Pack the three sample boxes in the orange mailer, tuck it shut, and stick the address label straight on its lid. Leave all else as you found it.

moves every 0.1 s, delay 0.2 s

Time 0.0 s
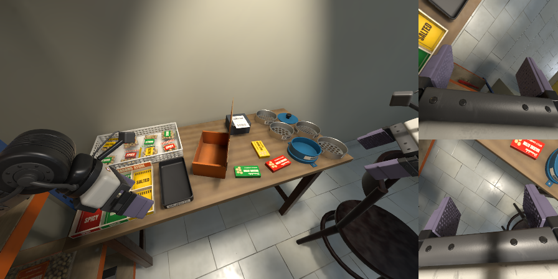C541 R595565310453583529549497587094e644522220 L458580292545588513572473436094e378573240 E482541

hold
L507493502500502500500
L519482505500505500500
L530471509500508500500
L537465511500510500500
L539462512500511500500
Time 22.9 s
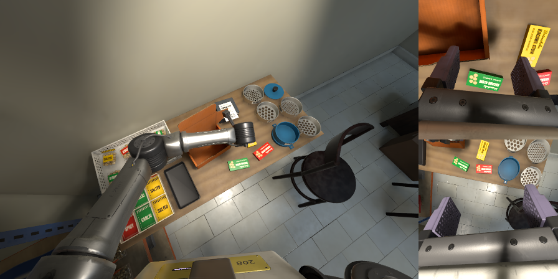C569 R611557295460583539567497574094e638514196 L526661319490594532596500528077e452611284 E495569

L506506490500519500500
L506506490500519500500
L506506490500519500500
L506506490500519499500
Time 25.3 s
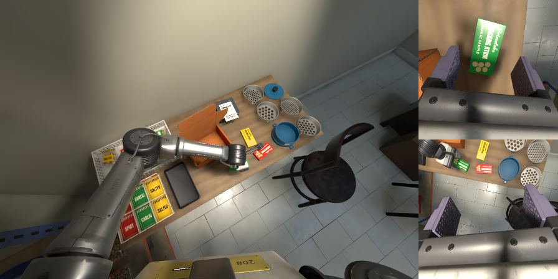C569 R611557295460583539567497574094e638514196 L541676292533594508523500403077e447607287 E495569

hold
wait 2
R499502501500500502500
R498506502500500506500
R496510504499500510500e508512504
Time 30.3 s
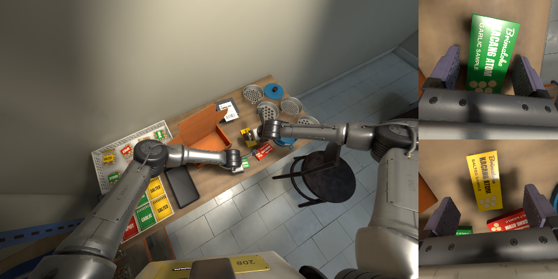C569 R559677330488594532594500535094e620584282 L540695292534594507520500402077e451617281 E495569

hold
hold
hold
L500500500500500500497
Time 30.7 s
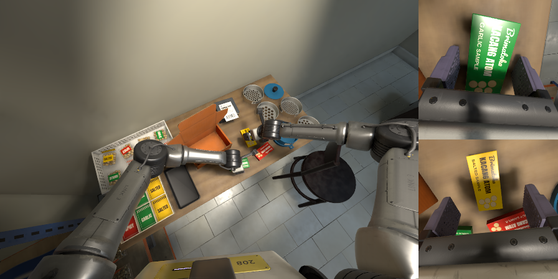C569 R559677330488594532594500535094e620584282 L540695292533594507521500402075e451617281 E495569

hold
L500500500500500500497
hold
L500500500500500500497
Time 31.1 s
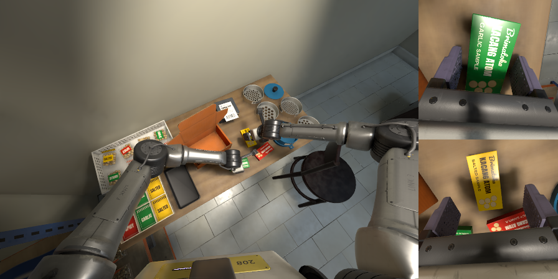C569 R559677330488594532594500535094e620584282 L540695292533594507521500402068e451617281 E495569

hold
L500500500500500500497
hold
L500500500500500500497
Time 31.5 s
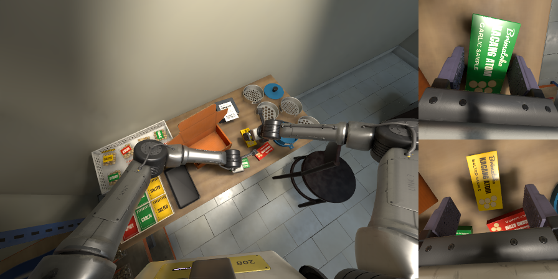C569 R559677330488594532594500535094e620584282 L540695292533594507521500402062e451617281 E495569

hold
L500500500500500500497
hold
L500500500500500500497
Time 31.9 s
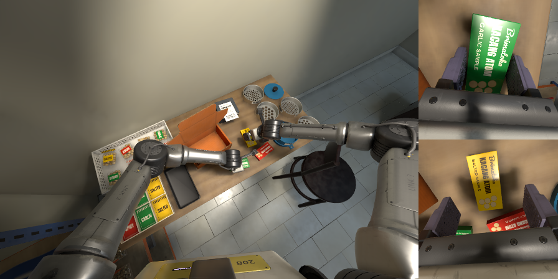C569 R559677330488594532594500535094e620584282 L540695292533594507521500402056e451617281 E495569

hold
L500500500500500500497
hold
hold
L500500500500500500497
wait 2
L500487500e497491507
Re499497502 L500473500500501500500e494483512
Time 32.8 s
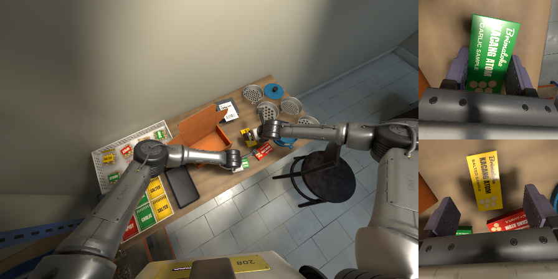C569 R559677330488594532594500535094e620584282 L540695292533594507521500402053e451617281 E495569

L500460501e491477514
L498455501500500500500e489476513
L489456503500496500500e481476513
L478462506500493500500
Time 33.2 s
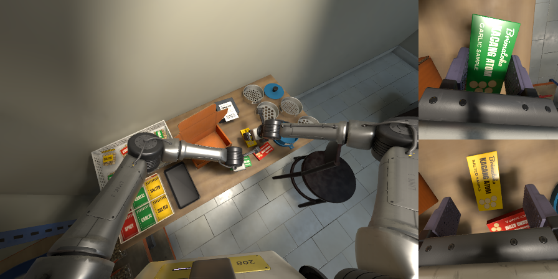C569 R558677330488594532594500535094e620583283 L540683292534594507520500402053e449611284 E495569

R500500500 L464473512500489500500
L456485517499486500500
L451494521499484500500
L451498523500484500500
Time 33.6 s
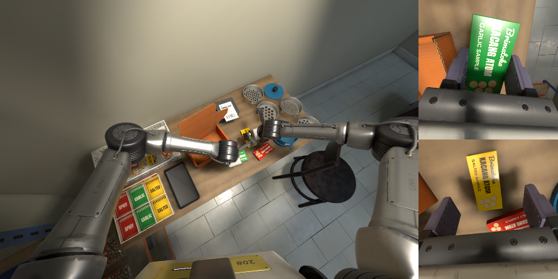C569 R559677330488594532594500535094e620583283 L529669296533594511531500405053e438602289 E495569

L452500526500485500500
L455500527500487500500e465492493
L463500525500492500500
L471499520
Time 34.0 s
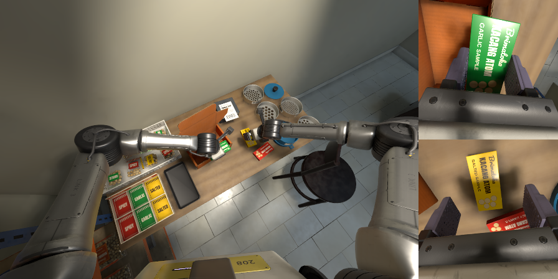C569 R559677330488594532594500535094e620583283 L509668305530594517551499414053e420601286 E495569

L484500511
L494500504
hold
hold
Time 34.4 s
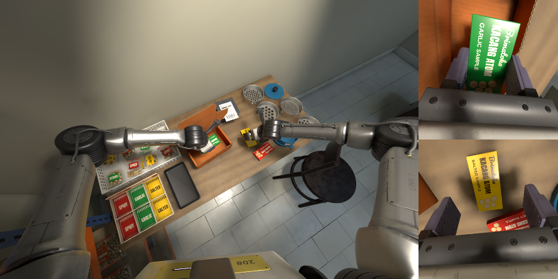C569 R559677330488594532594500535094e620583283 L499668312529594519555499417053e411598284 E495569

R496513503500500500497 L497511506
R493526506 L494524510500501501500
R492532506499501500500 L494535508
R494530505 L497539503
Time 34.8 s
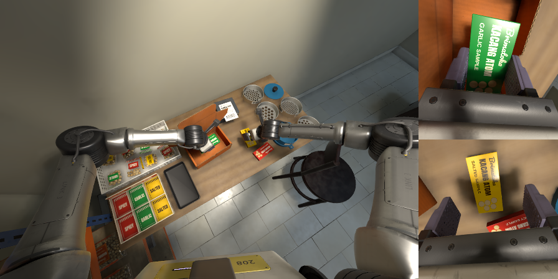C569 R558680331488594532594500535094e619584283 L498671314529594519555500417053e411598284 E495569

R498526502500501500497 L500540500e511520494
R499522500 L501537499e511518495
R500513500501500500497 L500528500e509514496
L500519500e506510496
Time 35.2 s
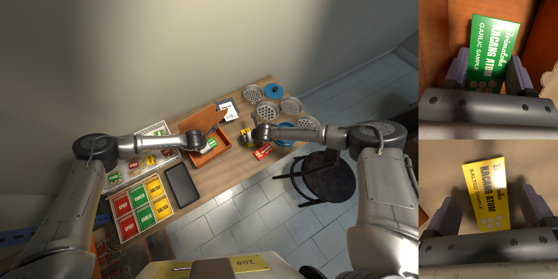C569 R556692332488594531594500534088e612592286 L497687315528594518555500416053e415606282 E495569

R500499501500500500497
L500503500
R500500500500500500497
L500500500500500500515
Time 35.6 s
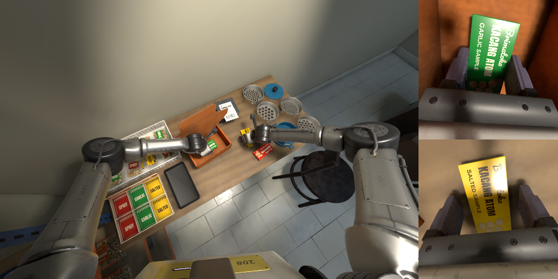C569 R556694332488594532594500534082e611595286 L497694315528594519555500416053e417611280 E495569

R500500500500500500497
L500500500
R500500500500500500497
hold
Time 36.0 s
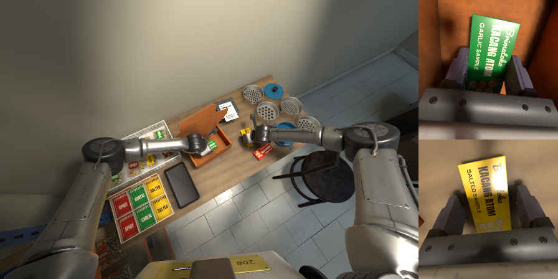C569 R556694332488594532594500534076e611595286 L497694315528594519555500416053e417611280 E495569

R500500500500500500497
hold
R500500500500500500497
hold
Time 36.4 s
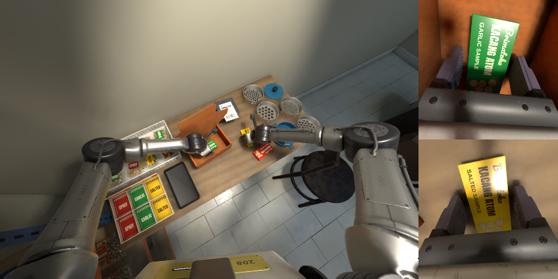C569 R556694332488594532594500534070e611595286 L497694315528594519555500416068e417611280 E495569

R500500500500500500497
hold
R500500500500500500497
hold
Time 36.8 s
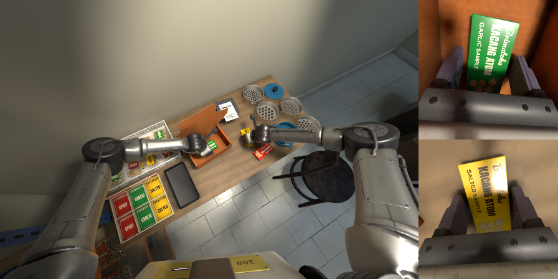C569 R556694332488594532594500534064e611595286 L497694315528594519555500416068e417611280 E495569

R500500500500500500497
hold
R500500500500500500497
hold
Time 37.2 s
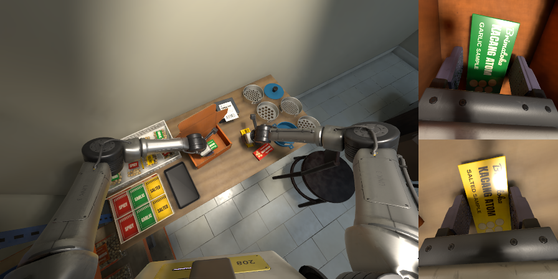C569 R556694332488594532594500534058e611595286 L497694315528594519555500416068e417611280 E495569

R500500500500500500497
hold
R500500500500500500497
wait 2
R500500500500500500497
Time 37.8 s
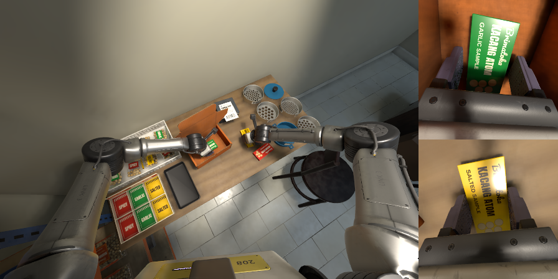C569 R556694332488594532594500534053e611595286 L497694315528594519555500416068e417611280 E495569

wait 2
L500483500
L500465499
L501450498
L503447495e486471509
L502449491500505500500e487469509
L498456488500511501500
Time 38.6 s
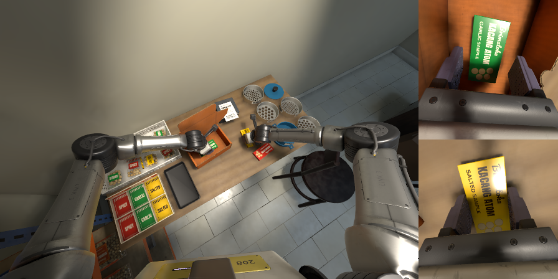C569 R556694332488594532594500534053e611595286 L497682315528594519555500416068e413605282 E495569

L492469487499516502500
L489480488499518502500
L488486489499519502500
L489486489499520502500
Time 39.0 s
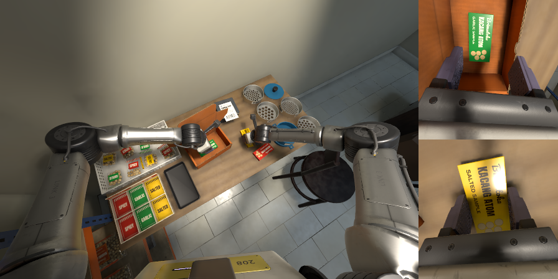C569 R556694332488594532594500534053e611594286 L496663310529594515543501410068e408593285 E495569

L489487490499520502500
L489487490499520502497
L490488490500519503500
L490488491500519503500
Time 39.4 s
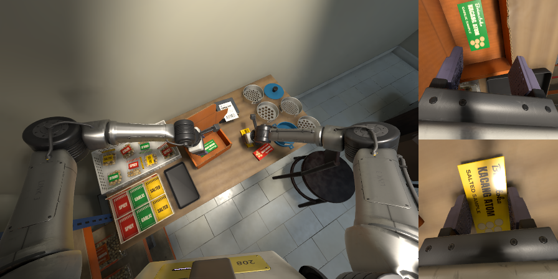C569 R556694332488594532594500534053e611595286 L492658306530595506516501401068e403586285 E495569

L491489491500519503497e495484501
L491490492500520502497e497486501
L492490492500520502497e498487501
L492490493500520502497
